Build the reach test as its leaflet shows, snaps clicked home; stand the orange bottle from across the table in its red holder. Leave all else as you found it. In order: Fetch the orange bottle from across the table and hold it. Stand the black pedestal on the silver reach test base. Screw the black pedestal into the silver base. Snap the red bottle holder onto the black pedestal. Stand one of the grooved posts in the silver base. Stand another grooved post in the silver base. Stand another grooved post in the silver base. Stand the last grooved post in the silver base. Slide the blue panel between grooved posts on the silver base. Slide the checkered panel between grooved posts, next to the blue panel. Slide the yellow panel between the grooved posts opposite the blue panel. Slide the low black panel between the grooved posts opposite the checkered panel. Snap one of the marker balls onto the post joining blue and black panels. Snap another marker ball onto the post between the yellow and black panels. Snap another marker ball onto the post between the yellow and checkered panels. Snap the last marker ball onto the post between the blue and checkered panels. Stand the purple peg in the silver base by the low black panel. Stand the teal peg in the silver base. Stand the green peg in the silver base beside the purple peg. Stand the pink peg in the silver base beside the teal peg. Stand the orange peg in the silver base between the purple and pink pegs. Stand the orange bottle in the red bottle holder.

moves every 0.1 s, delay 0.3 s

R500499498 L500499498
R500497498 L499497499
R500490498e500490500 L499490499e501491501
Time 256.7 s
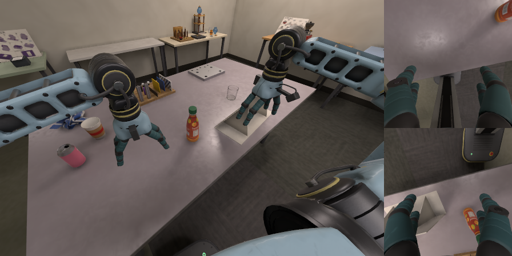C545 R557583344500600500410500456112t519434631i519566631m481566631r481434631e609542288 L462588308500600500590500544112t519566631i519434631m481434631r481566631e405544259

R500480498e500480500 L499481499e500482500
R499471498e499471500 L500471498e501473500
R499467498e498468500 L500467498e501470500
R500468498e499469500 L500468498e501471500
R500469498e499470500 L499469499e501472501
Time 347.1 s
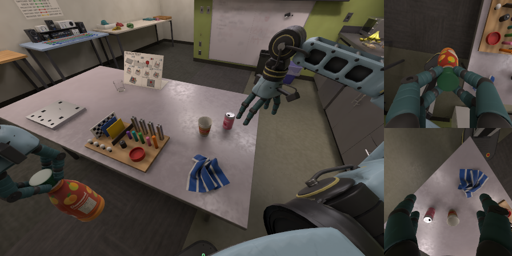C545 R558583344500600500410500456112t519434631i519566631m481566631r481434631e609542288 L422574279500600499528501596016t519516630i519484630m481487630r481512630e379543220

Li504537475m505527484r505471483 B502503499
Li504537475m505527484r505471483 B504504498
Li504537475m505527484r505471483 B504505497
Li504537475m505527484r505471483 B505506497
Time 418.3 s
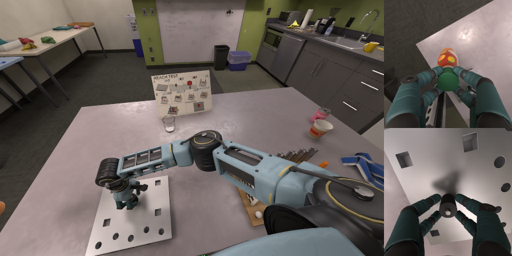C545 R437658297500600500507500400024t519480631i519520631m481521631r481480631e512586305 L347575274500600500528500596016t519516630i519484630m481487630r481512630e378545208

R502499499500424500500 Li505536475m506528484r506471482
R502499500501424501500 Li505536475m506528484r506471482
R501499499501424500500 Li505536476m506528484r506471483
R502499499500424500500 Li505536476m506528484r506471483
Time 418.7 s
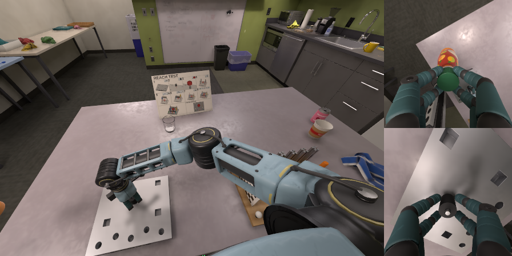C545 R437658297500600500583500444024t519480631i519520631m481520631r481480631e511583306 L347575274500600500528500596016t519516630i519484630m481487630r481512630e378545208

R502499499500424500500 Li505536476m506528484r506471483
R502499500500424500500 Li505536475m506528484r506471482
R501499500500424501500 Li505536475m506528484r506471482
R502499499500424500500 Li505536476m506528484r506471483
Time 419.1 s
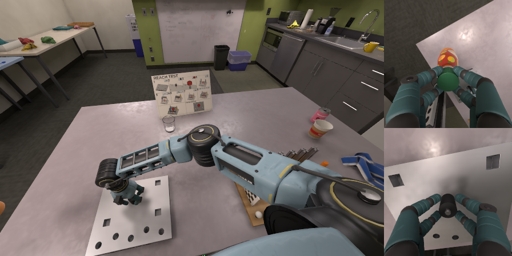C545 R437658297500600500599500512024t519480631i519520631m481520631r481480631e511581306 L347575274500600500528500596016t519516630i519484630m481487630r481512630e378545208

R502498499500424500500 Li505536476m506528484r506471483
R501498499500424500500 Li505536476m506528484r506471483
R501499499500424500500 Li505536476m506528484r506471483
R502499500500424500500 Li505536476m506528484r506471483
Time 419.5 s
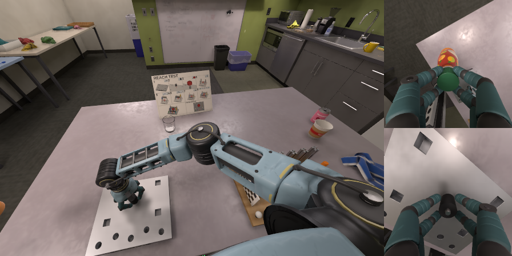C545 R437658297500600500560500580024t519480631i519520631m481520631r481480631e510579307 L347575274500600500528500596016t519516630i519484630m481487630r481512630e378545208

R502499500500424500500 Li505536476m506528484r506471483
R502499500500424500500 Li505536476m506528484r506471483
R502499500500424500500 Li505536476m506528484r506471483
R502499499500424500500 Li505536476m506528484r506471483
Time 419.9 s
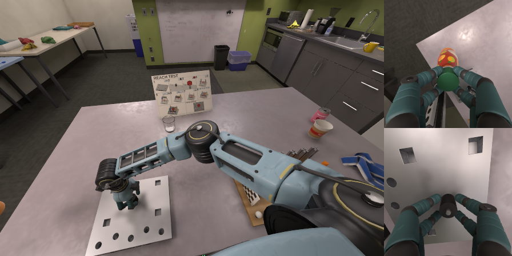C545 R437658297500600500474500597024t519480631i519520631m481520631r481480631e509577307 L347575274500600500528500596016t519516630i519484630m481487630r481512630e378545208

R501499499500424500500 Li505536476m506528484r506471483
R501499499500432500500 Li505536476m506528484r506471483
R502499500500453500500 Li505536476m506528484r506471483
R502499500500474500500 Li505536476m506528484r506471483
